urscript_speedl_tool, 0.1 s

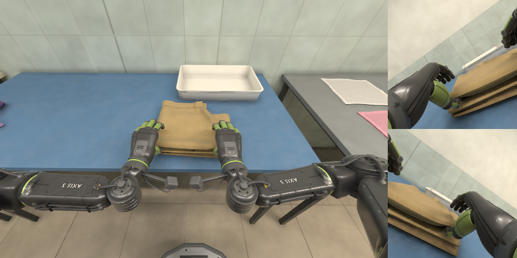R 76 402 360, -10 64 76, 2 -76 65, 53, tips 15 11 124, 21 79 125, 4 79 125, -12 80 121, -28 82 109. L -116 399 361, 12 64 76, -1 77 -64, 55, tips 15 -10 124, 21 -80 125, 4 -80 125, -12 -80 122, -27 -82 110. Base. Head 0 45. Camera 1250, 0 71 71, 100 0 0

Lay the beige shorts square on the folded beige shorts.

speedl(in_tool([0.004, 0.002, -0.007, 0.00, 0.00, 0.00]), a=5) # right
rq_move(103) # right
set_thumb([0.000, 0.000, 0.000]) # right
set_index([0.000, 0.000, 0.000]) # right
set_middle([0.000, 0.000, 0.000]) # right
set_ring([0.000, 0.000, 0.000]) # right
set_little([0.000, 0.000, 0.000]) # right
speedl(in_tool([0.000, 0.000, 0.000, 0.00, 0.00, 0.00]), a=5) # left
rq_move(103) # left
set_thumb([-0.005, -0.021, 0.001]) # left
set_index([0.000, 0.000, 0.000]) # left
set_middle([0.000, 0.000, 0.000]) # left
set_ring([0.000, 0.000, 0.000]) # left
set_little([0.000, 0.000, 0.000]) # left
set_base([0.000, 0.000, 0.00])
set_head([0.00, 0.00])
